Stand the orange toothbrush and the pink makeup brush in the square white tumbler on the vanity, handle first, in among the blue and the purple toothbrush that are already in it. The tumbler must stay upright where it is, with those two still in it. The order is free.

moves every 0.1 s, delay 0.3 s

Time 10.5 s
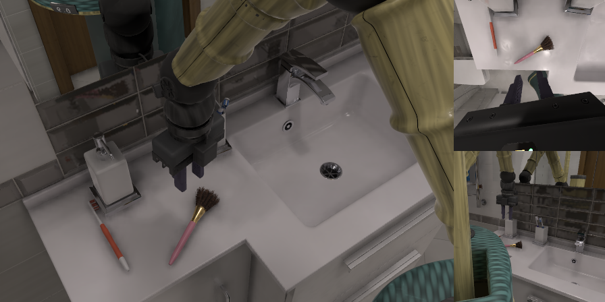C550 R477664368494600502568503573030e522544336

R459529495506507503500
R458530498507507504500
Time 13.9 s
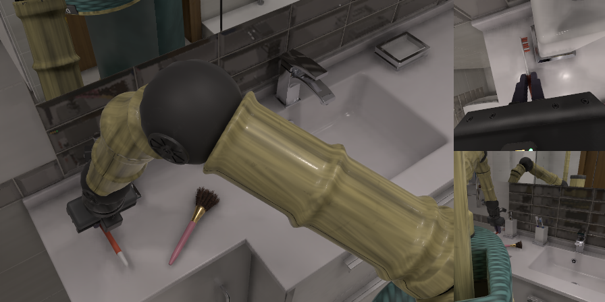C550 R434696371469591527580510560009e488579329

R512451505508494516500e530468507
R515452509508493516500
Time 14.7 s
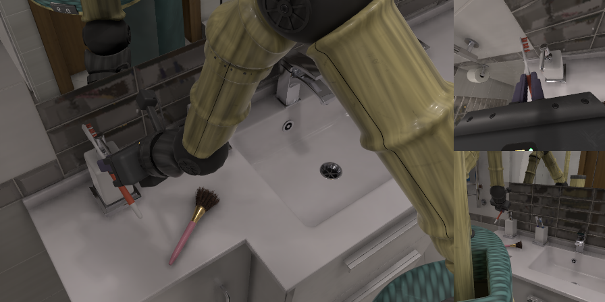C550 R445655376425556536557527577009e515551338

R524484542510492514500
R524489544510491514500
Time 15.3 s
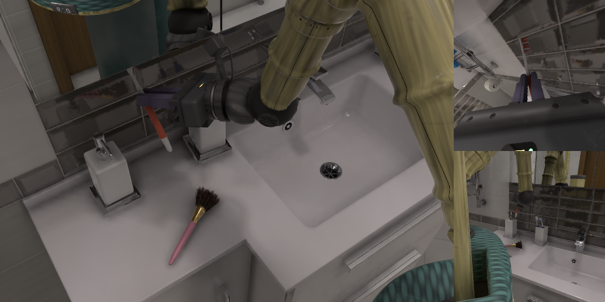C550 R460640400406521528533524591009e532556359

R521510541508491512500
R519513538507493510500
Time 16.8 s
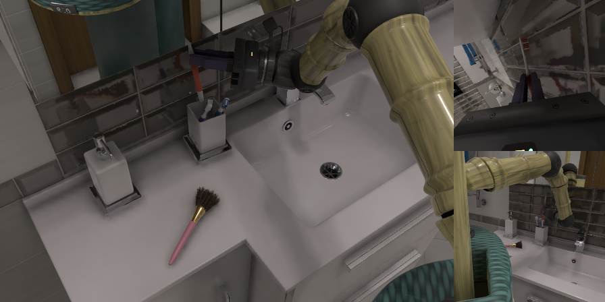C550 R478650434401489507506511599009e547595385

R505529497500501500500
R504522498
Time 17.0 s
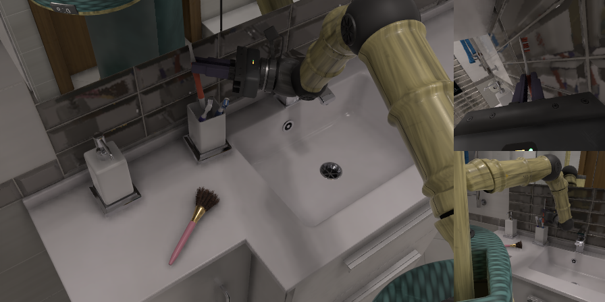C550 R478654434401489507506510599009e547597386

R504516499
R503510500
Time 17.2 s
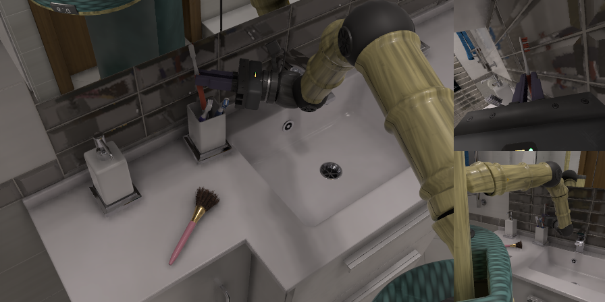C550 R480663433401489507506510599009e547606387

R501506500
R500503499
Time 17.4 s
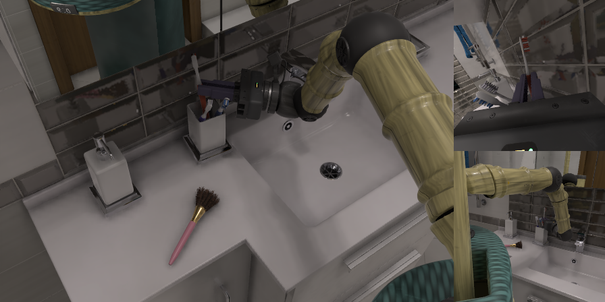C550 R481667433401489508507510599009e547607387

hold
hold
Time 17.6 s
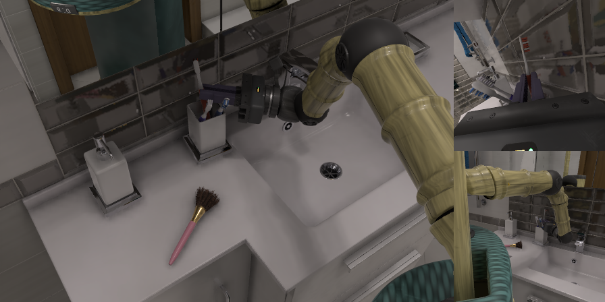C550 R481669433401489508507510599009e548610388

hold
R500499500500500500511
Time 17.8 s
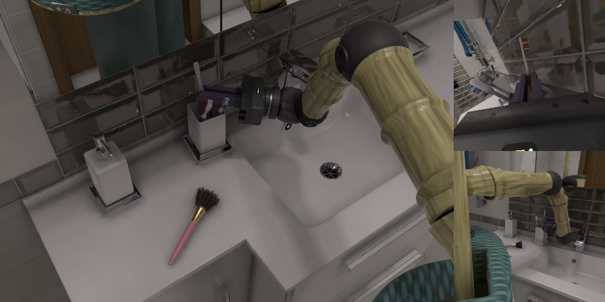C550 R481670432401489508507510599009e548610388

hold
hold
hold
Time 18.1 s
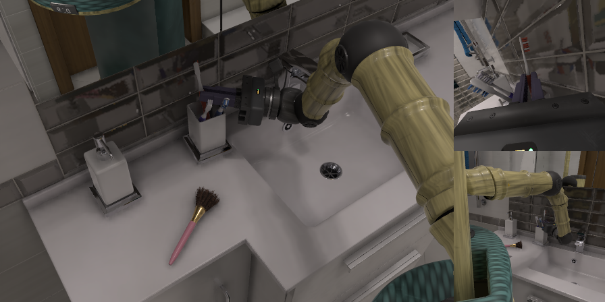C550 R481670432401489508507510599009e548610388

R506496500
R515490499
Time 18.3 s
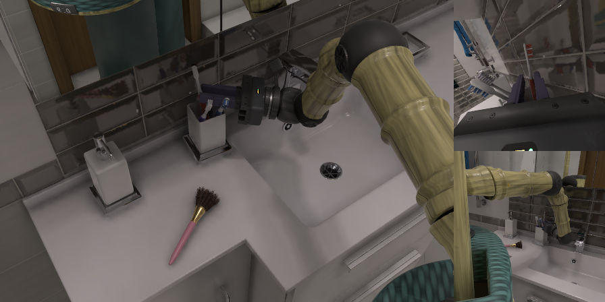C550 R481670433401489508507510599020e548610388

R524483498500500500506
R530478497
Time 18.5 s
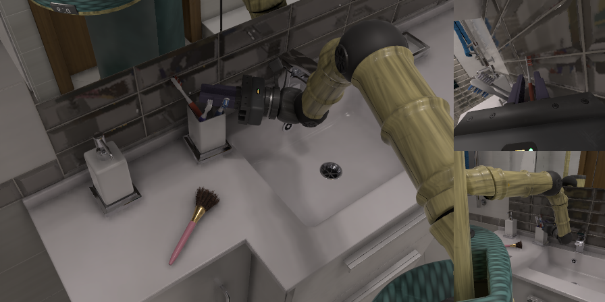C550 R482670432401489508507510599020e548610388

R525482498
R512491499
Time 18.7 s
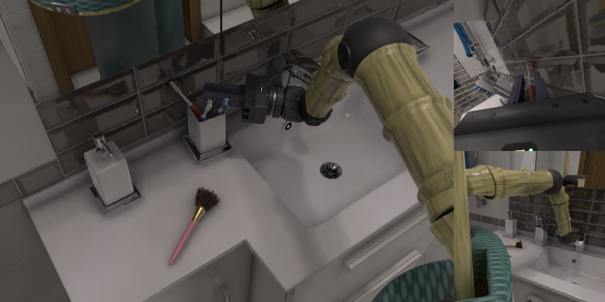C550 R484668432401489508507510599020e549608388

hold
hold
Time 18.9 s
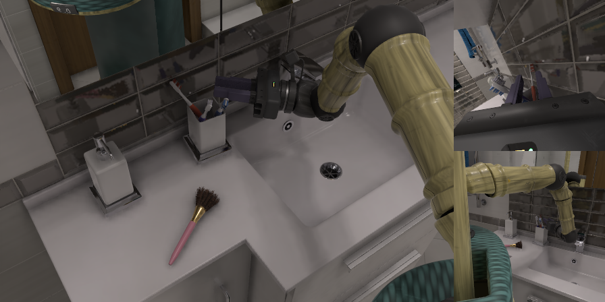C550 R493662432401489508507510599026e554601388

hold
hold
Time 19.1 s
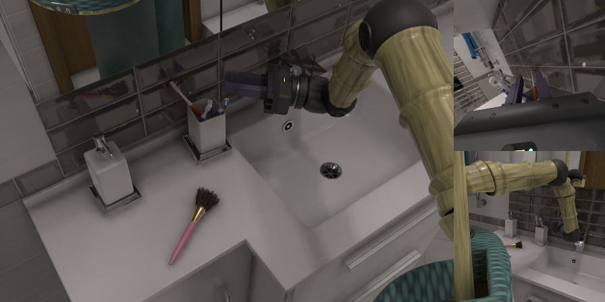C550 R494661431401489508507510599026e554600388

hold
R504495499497503499500
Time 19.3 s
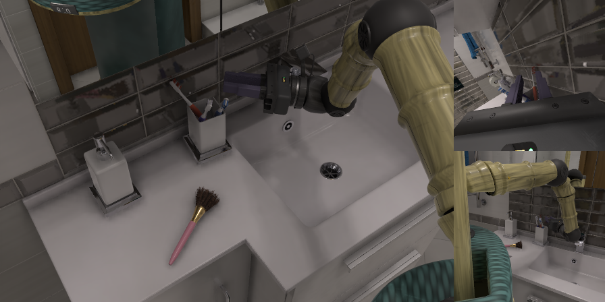C550 R494661432401489508507510599026e554600388

R508489497494507497500
R512484492491509495500
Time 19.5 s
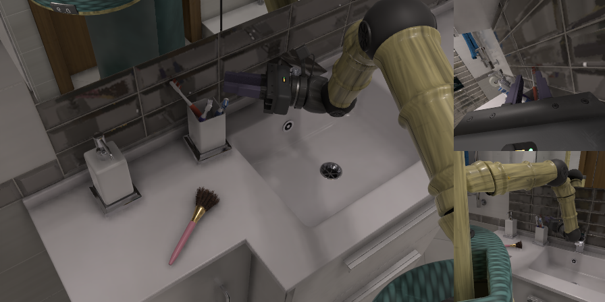C550 R494661431401489508507510599026e554600388

R513484488488511494500
R512488485486511493500
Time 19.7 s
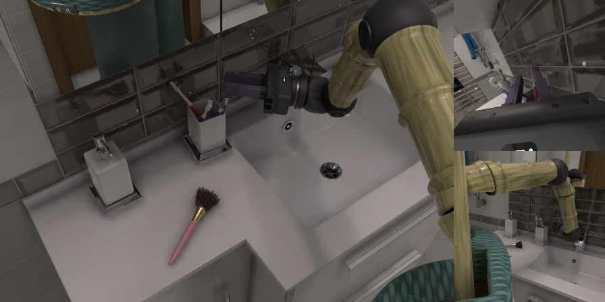C550 R494661431401490510509512599026e554599387

R510492484486511493500
R508496483486510493500
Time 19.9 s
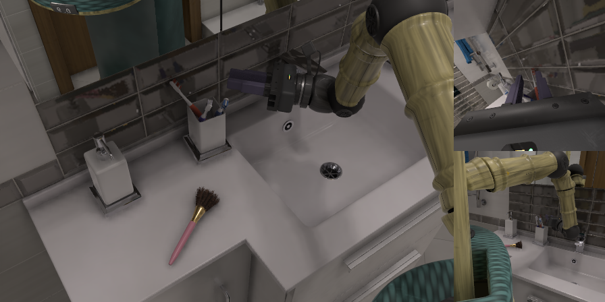C550 R497657430402494517516518597026e555591386

R505500482486510493500
R502504482486510492500
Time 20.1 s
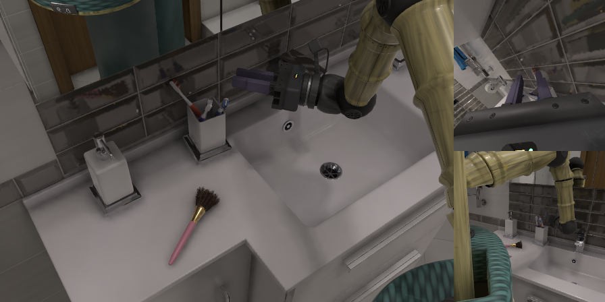C550 R500654426404504528528529591026e555577381

R499507483486510492500
R497509483486509492500
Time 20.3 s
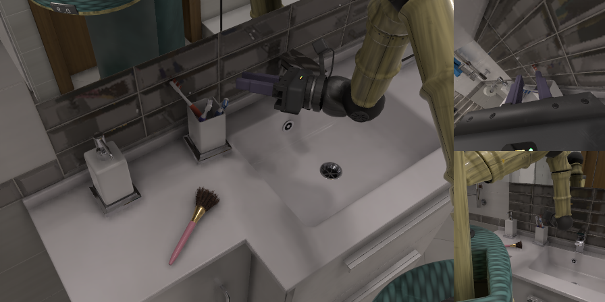C550 R502654423406510534535535587026e555574379

R496512482486509492500
R494514482486510492500
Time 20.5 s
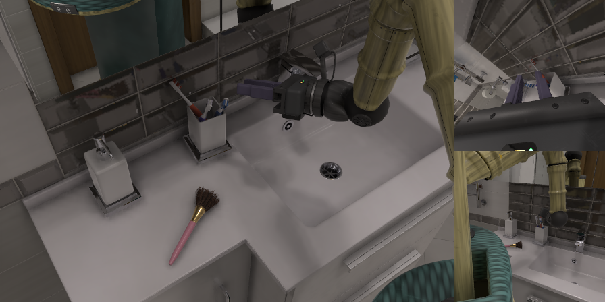C550 R502654419410519539544542580026e553568375

R492516482486510492510
R490518482486509491500
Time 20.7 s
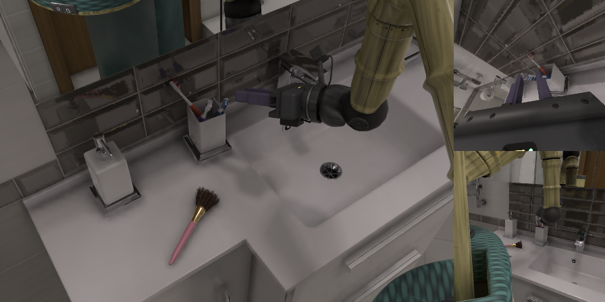C550 R502656415415529543552547571026e551564372

R489519482486509491500
R488520482486509491500
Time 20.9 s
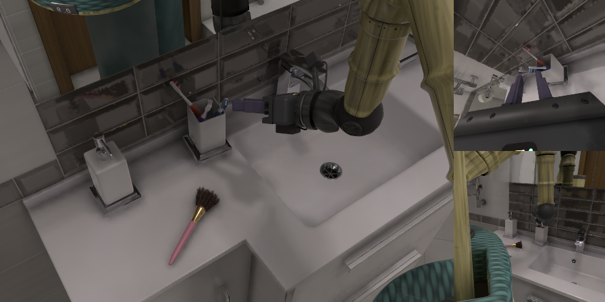C550 R501660411420539546560551562026e547560369

R487520483486509491500
R487520483486510492500
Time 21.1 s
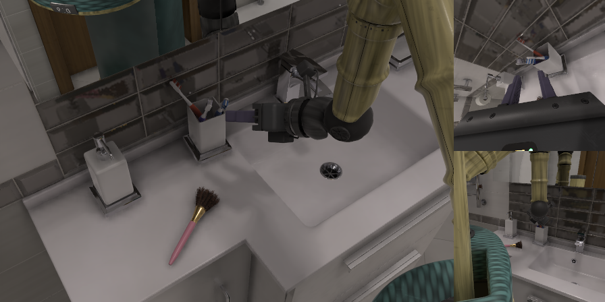C550 R499664407426549547568553551036e543558366

R487520483486510491500
R487520482486509491500
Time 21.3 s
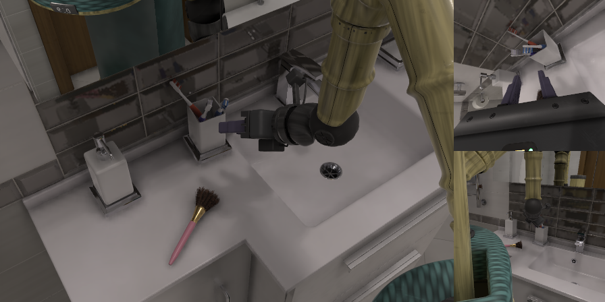C550 R496668403433558546574553541036e538557363

R487519482486509491500
R489518484486509491500
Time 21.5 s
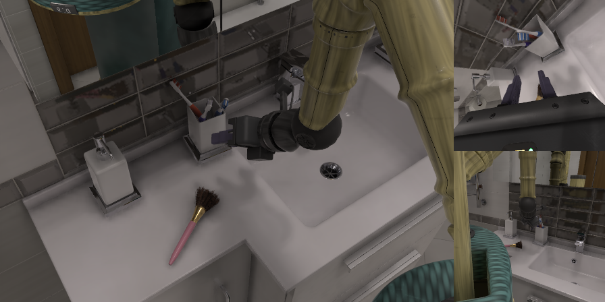C550 R492674398442569543582552526036e531557358

R489517484486509491500
R490515484486509491500
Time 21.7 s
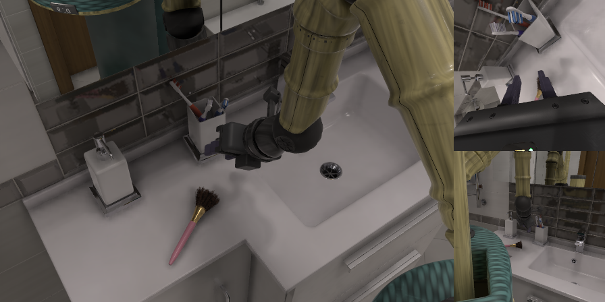C550 R490677395448575540585549518036e529557357

R491514485487509491500
R491513485487509491500
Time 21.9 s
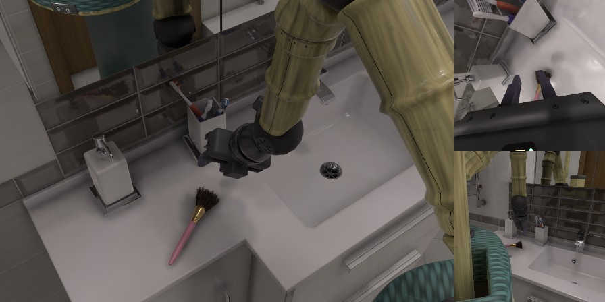C550 R487682391458584534590543504036e524558355

R492512486486509491500
R494511488486509491500
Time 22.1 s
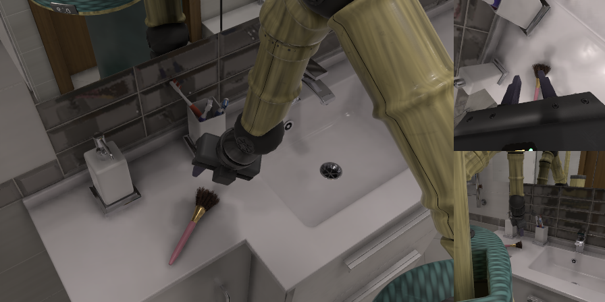C550 R485685388464589529592538495036e523558354

R496509490486509490500
R497507491486509490500
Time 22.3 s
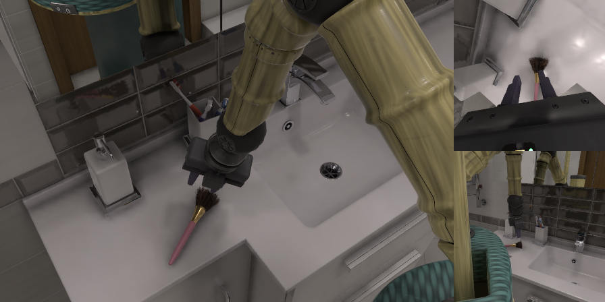C550 R483688385473594522594531485036e520560353

R498506492487509491500
R500504494489507493500
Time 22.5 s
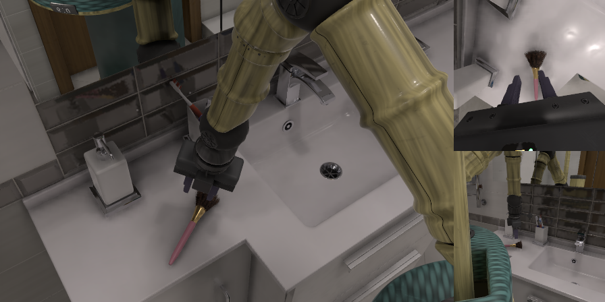C550 R481690382480597513594522476036e518562354

R500502497492505495500
hold
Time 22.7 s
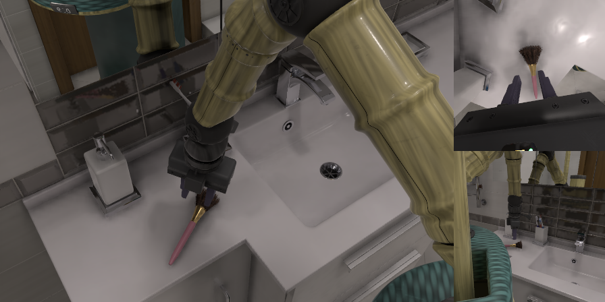C550 R481692380489599504594512467036e517565355

hold
R501500499500500500500
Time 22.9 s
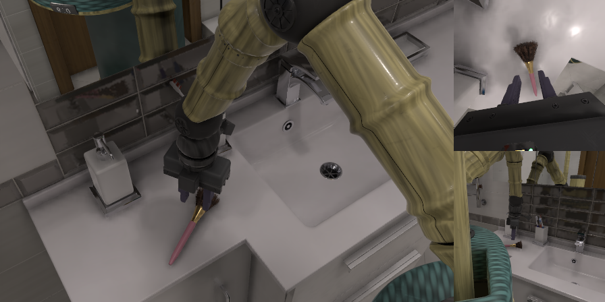C550 R480693379495600494592502460036e516569358

hold
hold
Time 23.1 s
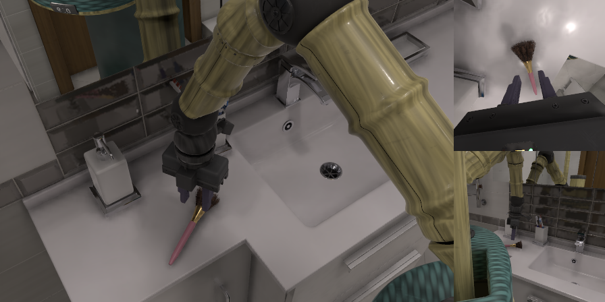C550 R480693379496600492591500459036e516569358

hold
R499514498
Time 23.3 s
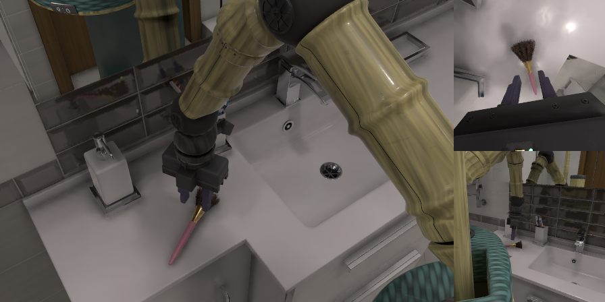C550 R480693378496600492591500459036e516569358

R498528497
R498529497
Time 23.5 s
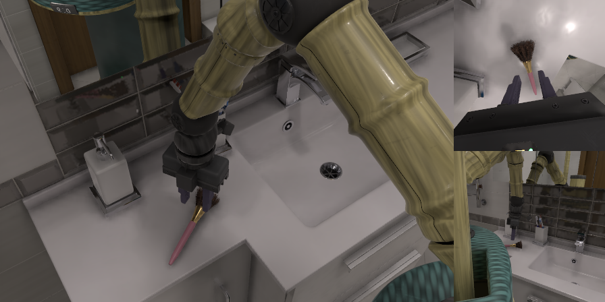C550 R481693378496600492591500459036e516569358

R499523498
R501515499
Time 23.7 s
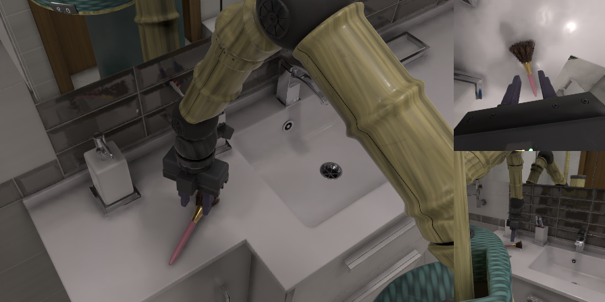C550 R480698378496600492591500459036e515571358

R501509499
R499504500
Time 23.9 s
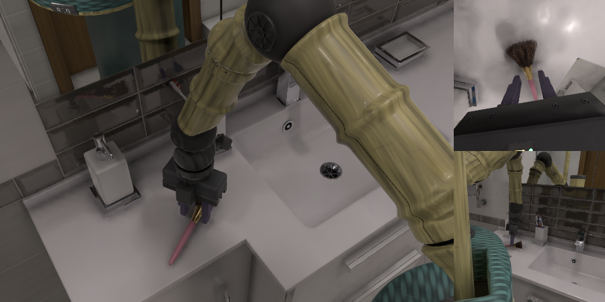C550 R480704377497600492591500459036e513576360

hold
hold
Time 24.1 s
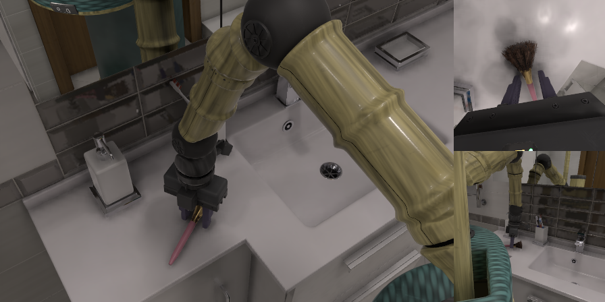C550 R480707377496600492591500459036e511579360

R501499500500500500464
hold
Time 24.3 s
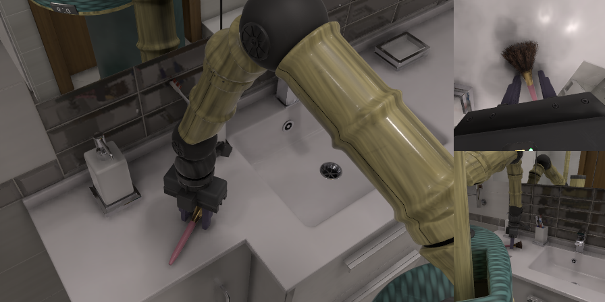C550 R480708377496600492591500459036e511580361

R500500500
hold
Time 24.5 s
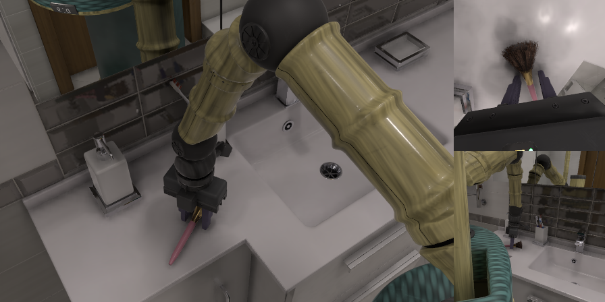C550 R480707377496600492591500459035e511580361

hold
hold
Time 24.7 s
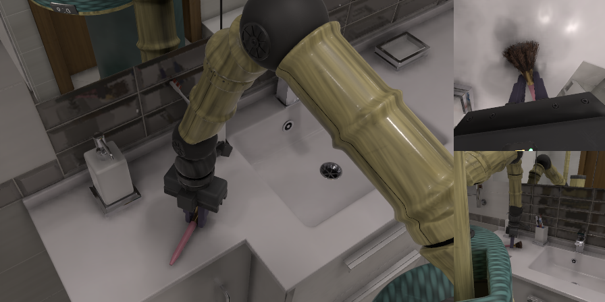C550 R480707377496600492591500459017e511580361

R501493501502499501500
R502486502504497503500
R503484503507493505500
R503485504510490507500
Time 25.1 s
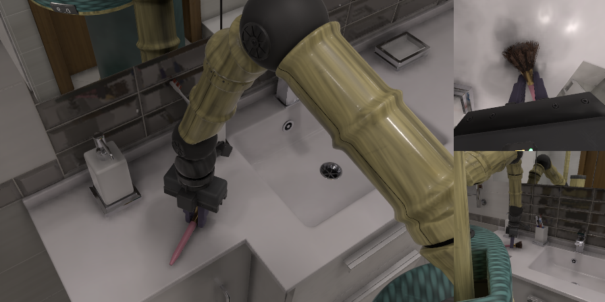C550 R480707377496600492591500459017e511580361

R503484505512489508500
R504482506513489508500
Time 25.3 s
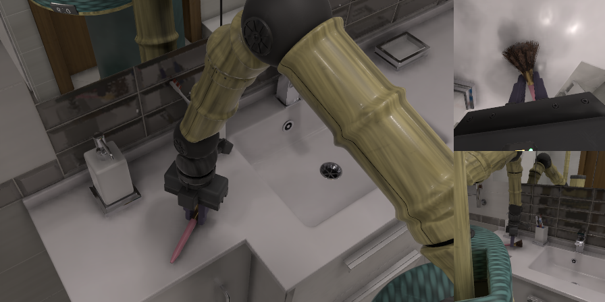C550 R480705378494600495592503461017e512576360

R506481507513489508500
R507480508512489508500
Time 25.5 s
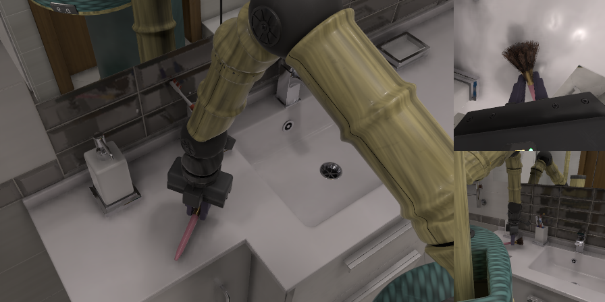C550 R481701379489599502594511468017e514572358

R508479509512489508500
R509478510512489508500
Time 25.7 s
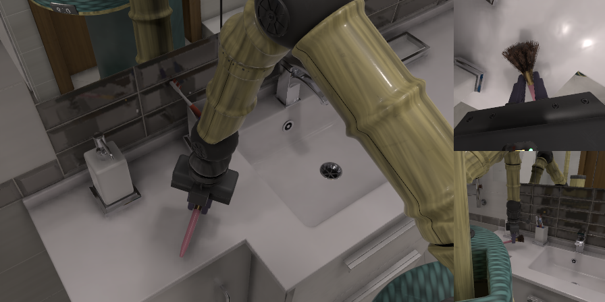C550 R482696380481597513596521481017e516565355

R510477511512489508500e514485497
R510476511512489509500
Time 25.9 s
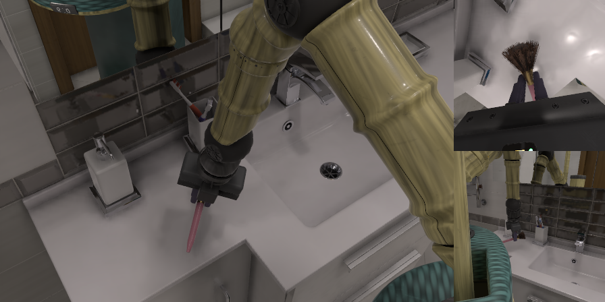C550 R483693381475595518596527489017e517564354

R511475512512489509500
R512474514512489508500
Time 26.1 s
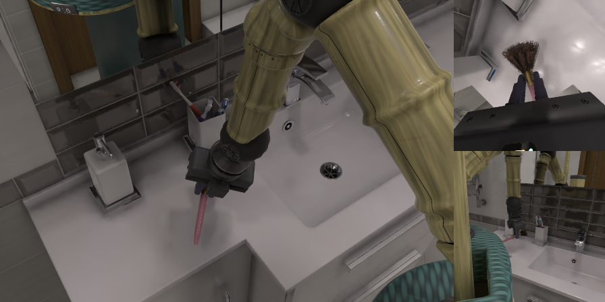C550 R485688384468592524594533499017e521560354

R513474516512489508500
R513475517512489508500
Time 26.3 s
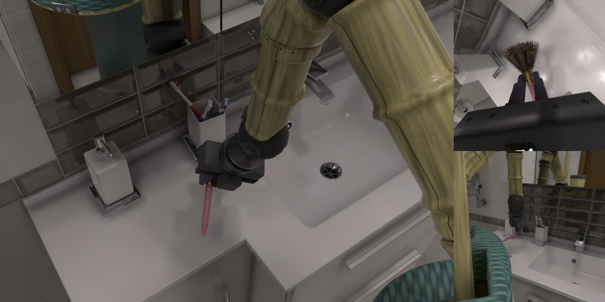C550 R488682387457585531590540514017e526555354

R513475518512489509500
R514475519512489509500
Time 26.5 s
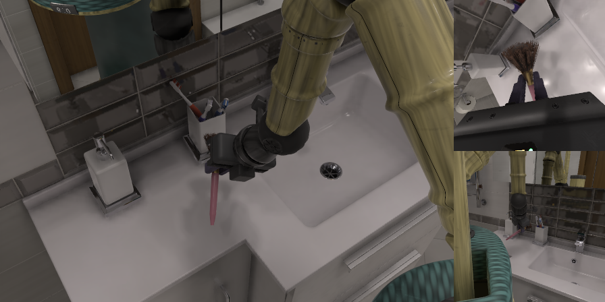C550 R490677389452581533587543522017e529554354

R514475521512489508500
R514475522513489508500
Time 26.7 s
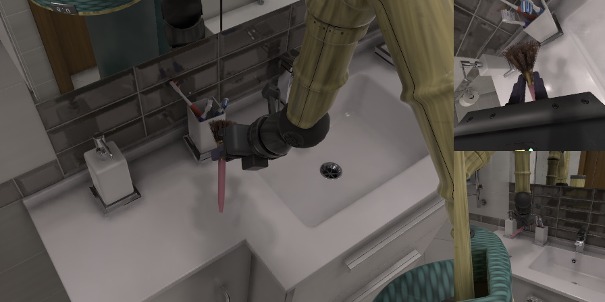C550 R493672393444574536582546534017e535552356

R513476523513489509500
R512478525512489509500
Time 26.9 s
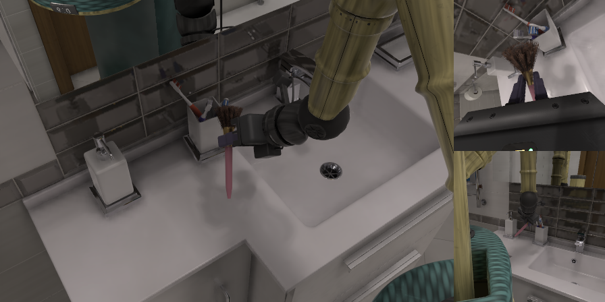C550 R497665398434565538574547548017e544551359

R511480526512489508500
R509481527512489508500
